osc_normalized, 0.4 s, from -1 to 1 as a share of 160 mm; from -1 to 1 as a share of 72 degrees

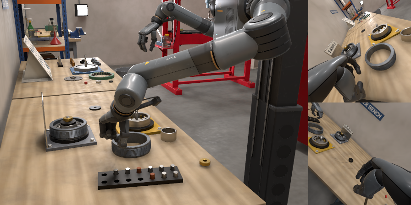R 356 -467 267, 0 -1 -100, 95 33 0, 17, tips 17 30 124, 25 63 125, 6 63 125, -13 40 67. L 552 272 79, 1 -1 -100, -48 88 -1, 10, tips 17 -28 107, 26 -65 109, 6 -44 75, -13 -40 67. Camera 574 1158 492, -15 -94 -30, -99 15 0

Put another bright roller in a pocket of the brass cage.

[0.000, 0.000, 0.000, 0.000, 0.000, 0.000, 0.65, 0.000, 0.000, 0.000, 0.000, 0.000, 0.000, 0.000, 0.000, 0.000, 0.000, 0.000, 0.000, 0.067, 0.311, -0.155, -0.003, 0.005, -0.029, 0.79, 0.000, 0.000, 0.000, 0.000, 0.000, 0.000, 0.000, 0.000, 0.000, 0.000, 0.000, 0.000]
